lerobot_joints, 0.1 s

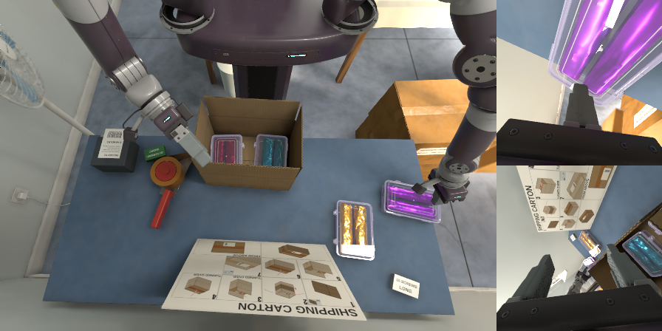R joints 24 4 63 110 -75 -53 -74, 380 -144 324, 53 60 -59, -54 -30 -79, 81. L joints 47 68 47 40 15 -1 34, 416 567 63, 29 32 -90, -94 -5 -33, 0. Torso joints 912. Base. Camera 586 -22 825, -34 -3 -94, -3 100 -2
{"right_j1.pos": 24.4, "right_j2.pos": 3.6, "right_j3.pos": 62.9, "right_j4.pos": 110.4, "right_j5.pos": -75.0, "right_j6.pos": -52.9, "right_j7.pos": -74.3, "right_grip.pos": 86, "left_j1.pos": 46.7, "left_j2.pos": 67.8, "left_j3.pos": 47.3, "left_j4.pos": 40.0, "left_j5.pos": 15.2, "left_j6.pos": -1.1, "left_j7.pos": 34.1, "left_grip.pos": 0, "t1.pos": 911.6, "forward.pos": 0.0, "left.pos": 0.0, "turn_left.pos": 0.0}

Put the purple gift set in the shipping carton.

{"right_j1.pos": 24.5, "right_j2.pos": 3.5, "right_j3.pos": 62.9, "right_j4.pos": 110.5, "right_j5.pos": -75.1, "right_j6.pos": -52.9, "right_j7.pos": -74.4, "right_grip.pos": 86, "left_j1.pos": 46.9, "left_j2.pos": 62.2, "left_j3.pos": 44.8, "left_j4.pos": 49.7, "left_j5.pos": 17.2, "left_j6.pos": -2.8, "left_j7.pos": 32.2, "left_grip.pos": 16, "t1.pos": 911.5, "forward.pos": 0.0, "left.pos": -0.1, "turn_left.pos": 0.0}
